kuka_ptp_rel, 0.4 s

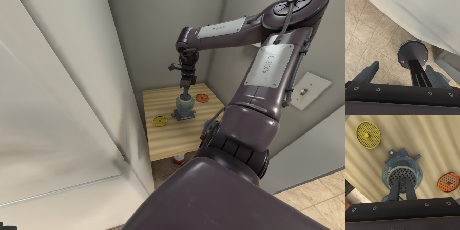R joints 4 127 -20 98 -69 35 78, 357 -556 149, 0 0 -100, 32 -95 0, 12. L joints 163 40 -118 129 -75 56 162, 321 146 269, 0 0 -100, -18 -98 0, 110. Torso joints 735. Base. Head -54 45. Camera 101 -68 529, 41 -58 -70, -81 -58 0

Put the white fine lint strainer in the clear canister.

R: PTP_REL {A1 -0.91, A2 -4.45, A3 -1.97, A4 1.32, A5 3.01, A6 -5.32, A7 1.77}
R: GRIP(0.0)
